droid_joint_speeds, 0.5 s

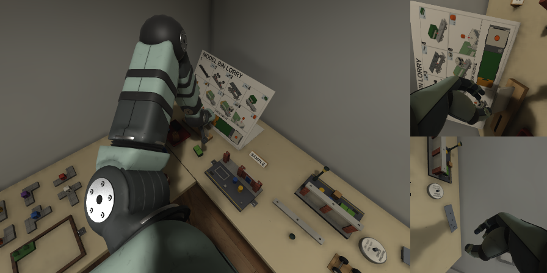R joints 158 21 -27 125 -13 15 -69, 476 -397 1111, 21 -42 -88, 90 43 1, 15, tips 13 20 105, 13 59 105, 5 36 63, -9 34 55. L joints 126 37 -16 111 0 37 -52, 450 481 945, 0 47 -88, -100 1 0, 26, tips 12 -20 104, 20 -59 105, 6 -58 105, -8 -34 55. Torso joints 846. Base. Head 50 53. Camera 102 57 1571, 39 46 -80, 77 -64 0

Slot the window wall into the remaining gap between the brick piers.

[0.00, 0.00, 0.00, 0.00, 0.00, 0.00, 0.00, 0.82, 0.000, 0.000, 0.000, 0.000, 0.000, 0.000, 0.000, 0.000, 0.000, 0.000, 0.000, 0.000, -0.08, 0.01, 0.04, -0.05, 0.03, 0.02, 0.05, 0.68, 0.000, 0.000, 0.000, 0.000, 0.000, 0.000, 0.000, 0.000, 0.000, 0.000, 0.000, 0.000, 0.000, 0.000, 0.000, 0.000, 0.00, 0.00]
